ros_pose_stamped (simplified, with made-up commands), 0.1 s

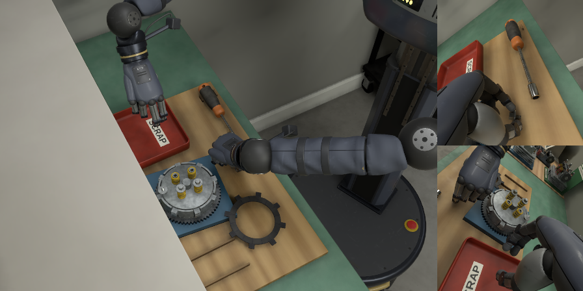R 487 -396 135, 0 0 -100, 50 87 0, 29, tips 15 25 125, 23 68 125, 6 69 126, -10 40 66, -22 39 59. L 429 -210 29, -8 -2 -100, 25 97 -4, 6, tips 15 -31 123, 16 -62 125, 6 -44 66, -10 -41 60, -21 -41 54. Base. Camera 999 203 1117, -44 -36 -82, -63 78 0
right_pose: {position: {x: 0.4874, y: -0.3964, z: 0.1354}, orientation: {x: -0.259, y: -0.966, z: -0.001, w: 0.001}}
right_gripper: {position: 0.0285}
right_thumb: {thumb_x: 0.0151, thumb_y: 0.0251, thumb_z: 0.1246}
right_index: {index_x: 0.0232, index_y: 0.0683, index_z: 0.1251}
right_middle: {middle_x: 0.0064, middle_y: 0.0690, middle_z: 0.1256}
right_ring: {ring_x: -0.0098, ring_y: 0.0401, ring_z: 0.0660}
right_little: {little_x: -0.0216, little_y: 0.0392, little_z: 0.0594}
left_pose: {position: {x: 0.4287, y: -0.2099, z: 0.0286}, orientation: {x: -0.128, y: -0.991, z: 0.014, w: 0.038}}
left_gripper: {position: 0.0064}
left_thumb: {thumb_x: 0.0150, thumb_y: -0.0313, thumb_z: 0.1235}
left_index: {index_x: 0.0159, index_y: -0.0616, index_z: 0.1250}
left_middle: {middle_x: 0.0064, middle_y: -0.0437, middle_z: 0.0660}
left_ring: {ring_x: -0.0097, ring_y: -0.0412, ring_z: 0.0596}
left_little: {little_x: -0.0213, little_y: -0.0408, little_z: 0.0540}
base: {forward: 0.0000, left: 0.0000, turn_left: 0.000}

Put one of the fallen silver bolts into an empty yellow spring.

right_pose: {position: {x: 0.4875, y: -0.3963, z: 0.1354}, orientation: {x: -0.259, y: -0.966, z: -0.001, w: 0.001}}
right_gripper: {position: 0.0286}
right_thumb: {thumb_x: 0.0150, thumb_y: 0.0252, thumb_z: 0.1246}
right_index: {index_x: 0.0232, index_y: 0.0675, index_z: 0.1258}
right_middle: {middle_x: 0.0064, middle_y: 0.0693, middle_z: 0.1257}
right_ring: {ring_x: -0.0098, ring_y: 0.0400, ring_z: 0.0659}
right_little: {little_x: -0.0214, little_y: 0.0393, little_z: 0.0594}
left_pose: {position: {x: 0.4289, y: -0.2101, z: 0.0379}, orientation: {x: -0.128, y: -0.991, z: 0.014, w: 0.038}}
left_gripper: {position: 0.0000}
left_thumb: {thumb_x: 0.0153, thumb_y: -0.0342, thumb_z: 0.1225}
left_index: {index_x: 0.0164, index_y: -0.0575, index_z: 0.1240}
left_middle: {middle_x: 0.0063, middle_y: -0.0438, middle_z: 0.0659}
left_ring: {ring_x: -0.0098, ring_y: -0.0413, ring_z: 0.0594}
left_little: {little_x: -0.0209, little_y: -0.0408, little_z: 0.0539}
base: {forward: 0.0002, left: -0.0001, turn_left: 0.000}
